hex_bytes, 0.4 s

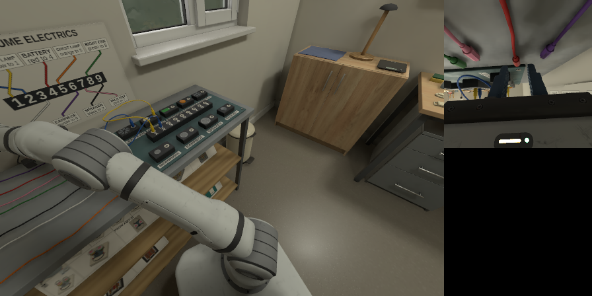R -493 414 444, 46 64 62, -80 -1 60, 30. Base. Camera 1245, 0 71 70, 100 0 0

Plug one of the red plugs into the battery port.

8667FC88E8098097E6BAE800800800
